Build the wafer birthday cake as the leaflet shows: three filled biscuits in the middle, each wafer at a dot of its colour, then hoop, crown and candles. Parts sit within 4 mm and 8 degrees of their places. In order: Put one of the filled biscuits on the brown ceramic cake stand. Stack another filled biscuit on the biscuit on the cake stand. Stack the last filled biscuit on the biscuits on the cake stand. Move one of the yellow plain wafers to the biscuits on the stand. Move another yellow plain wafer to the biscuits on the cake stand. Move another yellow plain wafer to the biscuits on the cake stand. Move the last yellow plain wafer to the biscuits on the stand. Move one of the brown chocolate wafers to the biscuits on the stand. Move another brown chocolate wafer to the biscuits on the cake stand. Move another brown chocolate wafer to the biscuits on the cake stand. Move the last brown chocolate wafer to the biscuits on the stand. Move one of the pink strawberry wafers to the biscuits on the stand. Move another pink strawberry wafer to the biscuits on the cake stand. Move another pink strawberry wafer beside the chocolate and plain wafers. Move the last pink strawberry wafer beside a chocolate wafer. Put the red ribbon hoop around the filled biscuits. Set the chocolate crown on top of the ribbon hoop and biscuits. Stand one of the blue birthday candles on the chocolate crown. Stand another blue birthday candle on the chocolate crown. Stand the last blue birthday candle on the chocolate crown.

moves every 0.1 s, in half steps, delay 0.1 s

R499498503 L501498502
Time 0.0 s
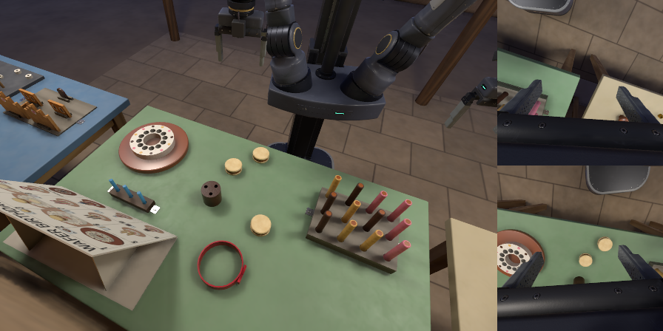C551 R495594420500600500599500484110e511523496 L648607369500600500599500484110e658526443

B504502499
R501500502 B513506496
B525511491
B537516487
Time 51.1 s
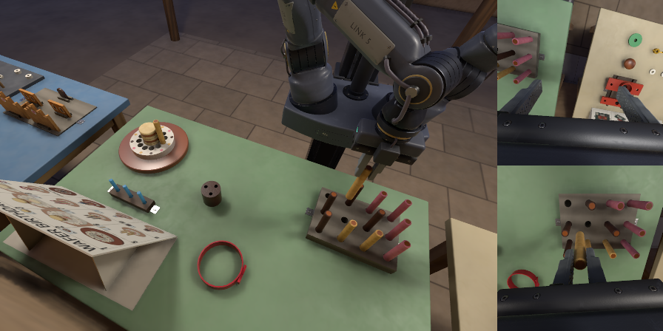C551 R564608331500600500595500468017e517523386 L645593308500600500596500472110e664511380

R400496551
R397498551
R399496550
R399496550
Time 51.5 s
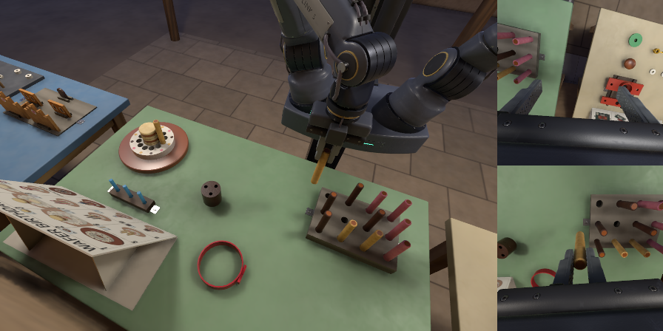C551 R542607341500600500595500468017e507518402 L645593308500600500596500472110e664511380

R397496551
R397496551
R397496551
R400496549
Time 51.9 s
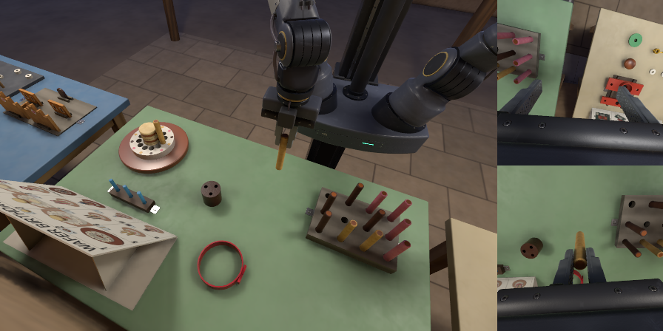C551 R520606351500600500595499468017e505515419 L644593308500600500596500472110e664511380

R399496550
R399496550
R400496551
R400496551
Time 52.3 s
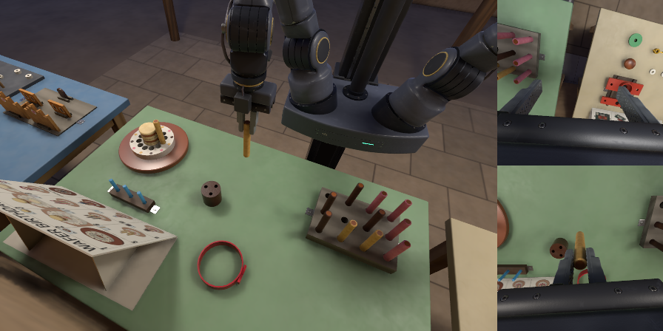C551 R498606361501600500595499468017e508513430 L644593308500600500596500472110e664511380

R399496550
R399496550
R399496550
R399496550
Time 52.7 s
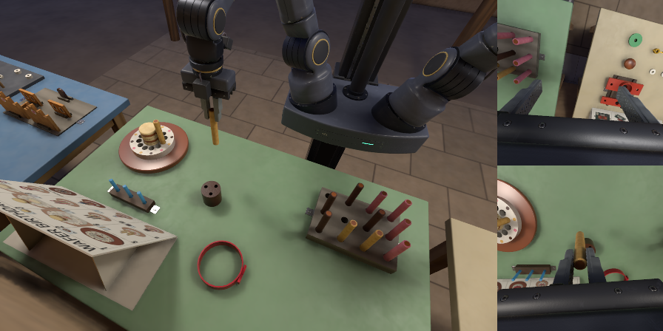C551 R476605371501600500595499468017e509512434 L644593308500600500596500472110e664511380

R400498549
R401496550
R401496550e467516498
R397496551
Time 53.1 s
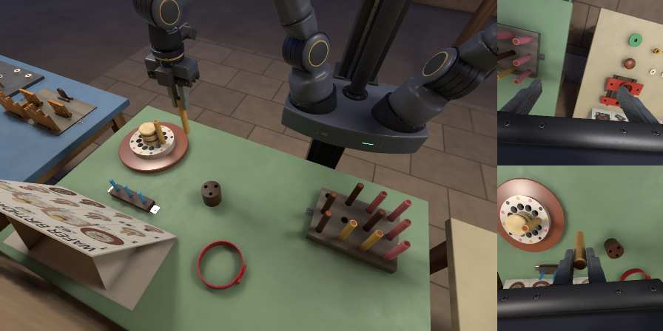C551 R454605381501600500595500468017e505514433 L644593308500600500596500472110e664511380

R399498550
R400496549
R399496550
R400496551
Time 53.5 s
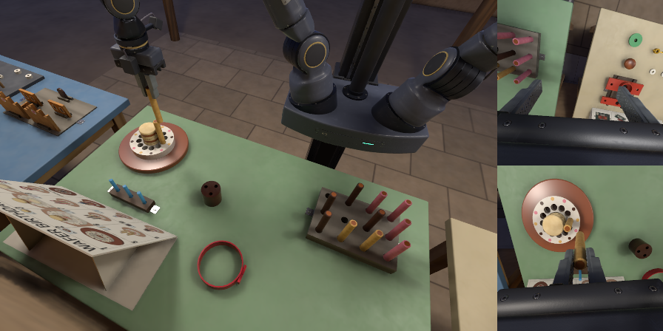C551 R432604392501600500595499468017e496519432 L644593308500600500596500472110e664511380

R406500549
R409510547
R431538533
R458566522
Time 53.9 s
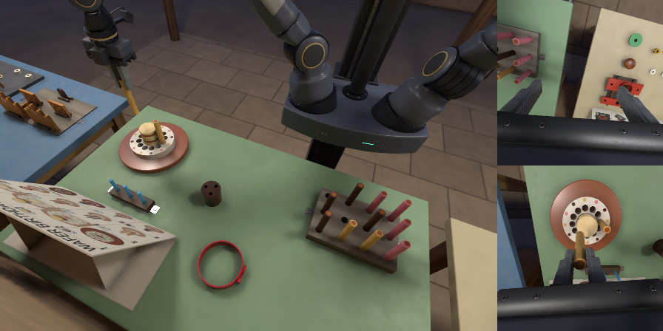C551 R412606401501600500595499468017e484529430 L644593308500600500596500472110e664511380

R483588511
R500594503
R506580501
R506558501
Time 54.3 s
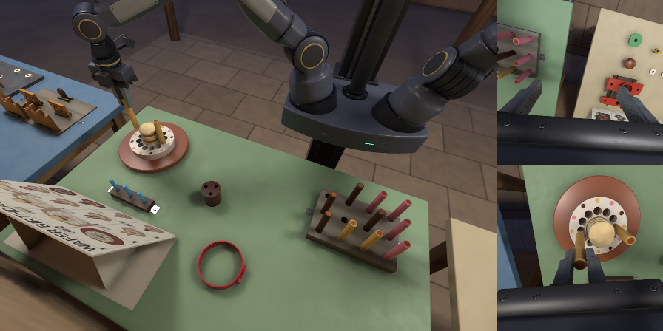C551 R408625403501600500595499468017e477537429 L644593308500600500596500472110e664511380

R503526500
hold
R503498500
hold
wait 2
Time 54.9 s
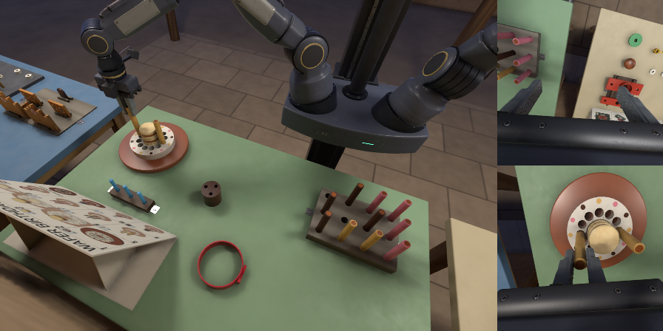C551 R408631403500600500595500468017e475540428 L644593308500600500596500472110e664511380

R504496502
hold
R504496502
hold
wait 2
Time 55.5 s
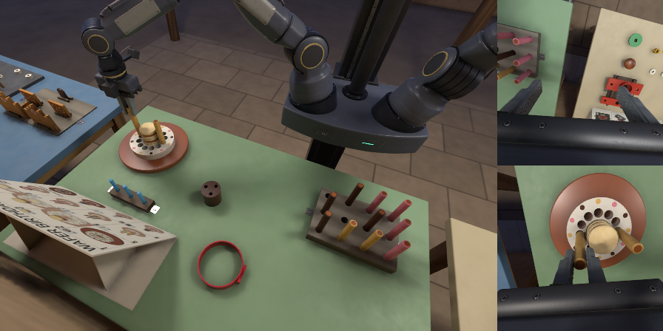C551 R409630403500600500595500468017e475539428 L644593308500600500596500472110e664511380

R502504499
R502508499
R500510500
R501510502
R503516503
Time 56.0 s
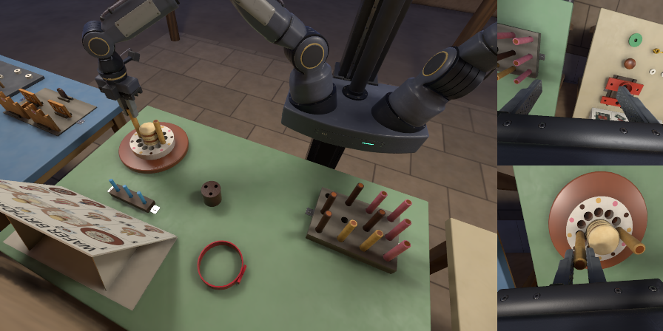C551 R409632402500600500595500468017e475540428 L644593308500600500596500472110e664511380

R504522502e492512506
R503524500
R501520502
hold
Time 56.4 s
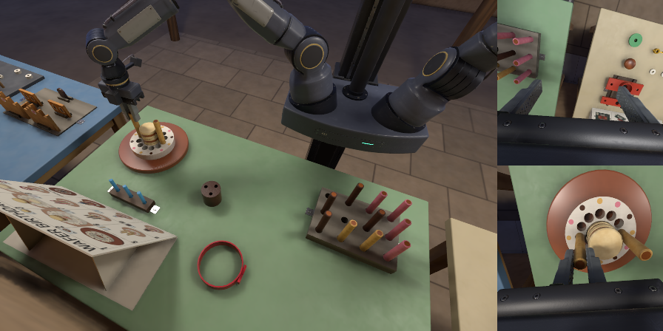C551 R409637402500600500595500468017e473542429 L644593308500600500596500472110e664511380

hold
R503498500
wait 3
R501498502500500500515
hold
hold
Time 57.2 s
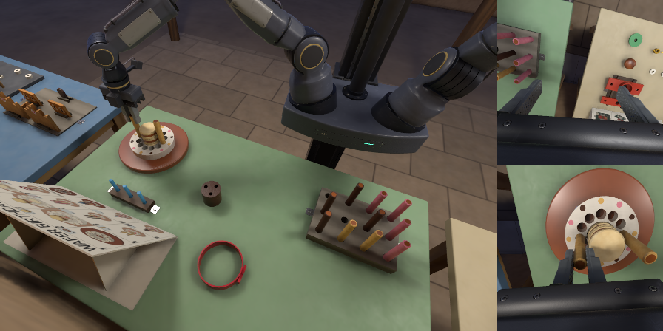C551 R408638402500600500595500468017e473543428 L644593308500600500596500472110e664511380

hold
hold
hold
R504486502
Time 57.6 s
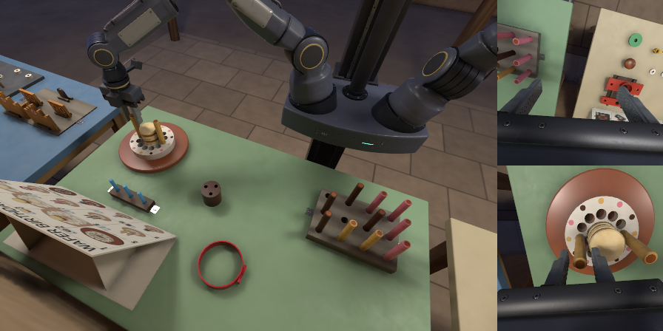C551 R408638402500600500595500468032e473543428 L644593308500600500596500472110e664511380

R504466502
R504438499
R507416496
R527416486
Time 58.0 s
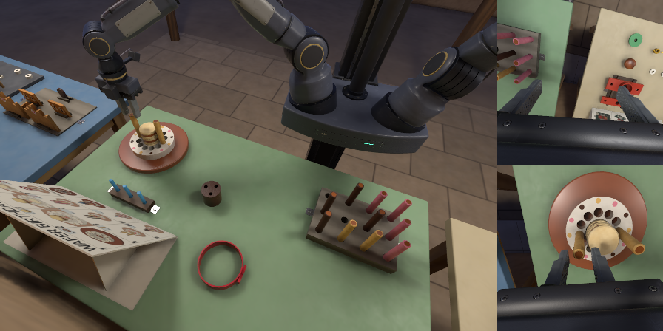C551 R409630402500600500595500468032e475540429 L644593308500600500596500472110e664511380

R554436471
R578466459
R591488451
R598498445
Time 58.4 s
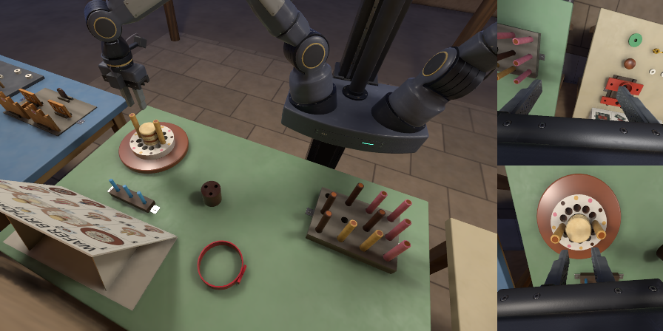C551 R421619395500600500595500468032e483530429 L644593308500600500596500472110e664511380

R599502444
R598502445
R599500444
R600500446
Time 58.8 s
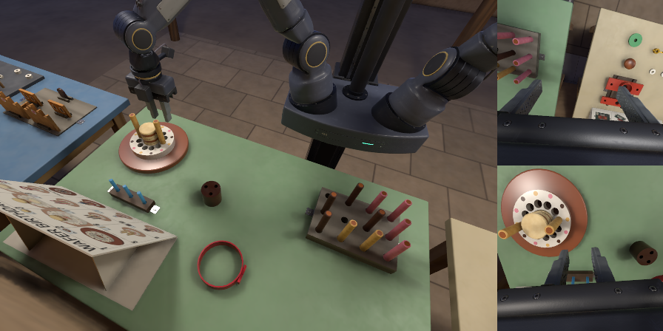C551 R442619383500600500595500468032e492522428 L644593308500600500596500472110e664511380

R599502444
R599502444
R601500443
R599500444
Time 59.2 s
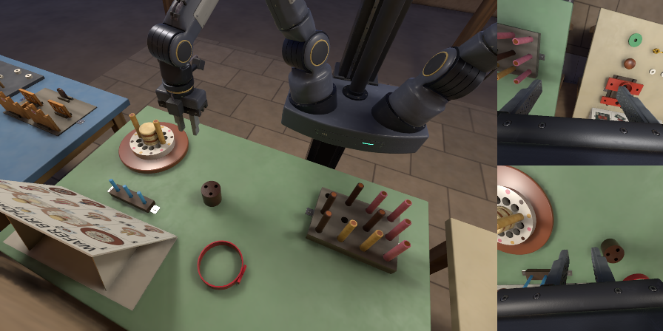C551 R463620371500600500595500468032e498518427 L644593308500600500596500472110e664511380

R599502444
R600502446e501502479
R600502446
R596502447
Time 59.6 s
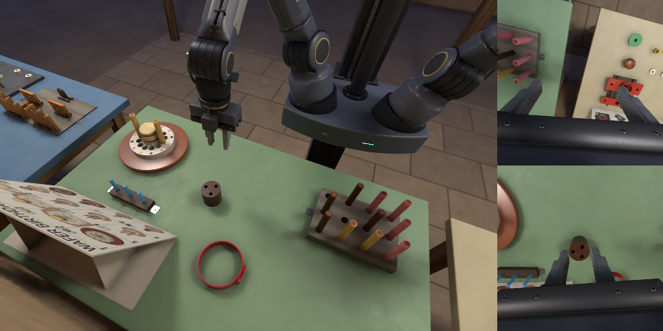C551 R485620359500600500595500468032e500517423 L644593308500600500596500472110e664511380

R599502444
R601500443
R598500445
R598502445
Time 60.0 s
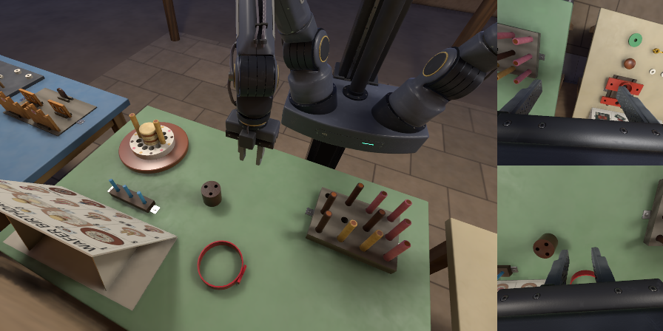C551 R506621347500600501595500468032e501518414 L644593308500600500596500472110e664511380

R598502445
R598502445
R599500444e521520431
R598502445
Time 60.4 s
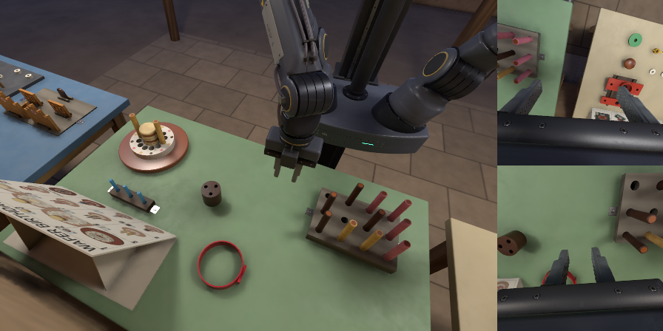C551 R527622335500600501595500468032e505521400 L645593308500600500596500472110e664511380

R598502445
R599502444
R599500444
R595508448
